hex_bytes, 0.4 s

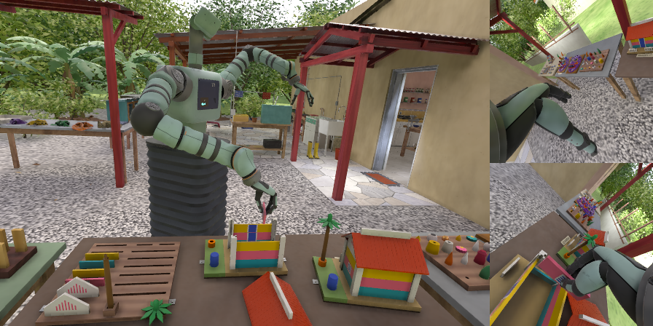R 90 382 774, -1 100 1, 100 1 -4, 2, tips 13 30 104, 18 45 105, 3 46 105. L 305 49 1383, 0 100 0, -93 0 38, 81, tips 13 10 103, 18 -89 104, 3 -90 105. Base. Camera 1280, 2 27 96, 100 -6 0

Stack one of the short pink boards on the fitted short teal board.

82CA6194E7F57F6626FFF8008008008008008008008008007FB7FC800800800800000800800800800800800800800800800800800
